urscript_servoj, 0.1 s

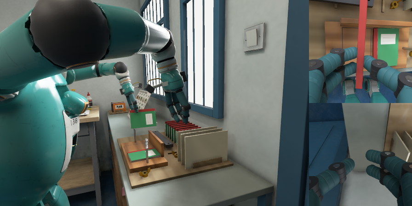R joints 85 71 -61 108 86 -88 -37, 494 -244 265, 26 -1 -96, -6 100 -2, 15, tips 0 -17 146, 12 15 147, -12 15 147. L joints 82 76 -66 128 -95 70 -14, 411 169 222, 27 -22 -94, 1 -97 23, 3, tips 0 10 144, 12 -10 146, -12 -10 146. Torso joints 485. Base. Camera 285 -734 392, 24 96 -15, 97 -25 -4
servoj([1.4789, 1.2376, -1.0617, 1.8809, 1.4972, -1.5369, -0.6522]) # right
rq_move(226) # right
set_thumb([0.000, -0.017, 0.146]) # right
set_index([0.012, 0.015, 0.147]) # right
set_middle([-0.012, 0.015, 0.147]) # right
servoj([1.4285, 1.3246, -1.1480, 2.2402, -1.6519, 1.2281, -0.2513]) # left
rq_move(250) # left
set_thumb([0.000, 0.010, 0.144]) # left
set_index([0.012, -0.010, 0.146]) # left
set_middle([-0.012, -0.010, 0.146]) # left
set_torso([0.485])
set_base([0.000, 0.000, 0.0000])

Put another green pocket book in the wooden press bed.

servoj([1.4790, 1.2365, -1.0622, 1.8801, 1.4966, -1.5371, -0.6521]) # right
rq_move(225) # right
servoj([1.3874, 1.2753, -1.1658, 2.3777, -1.7674, 1.1785, -0.0711]) # left
rq_move(255) # left
set_thumb([0.000, -0.017, 0.128]) # left
set_index([0.012, 0.012, 0.135]) # left
set_middle([-0.012, 0.013, 0.134]) # left
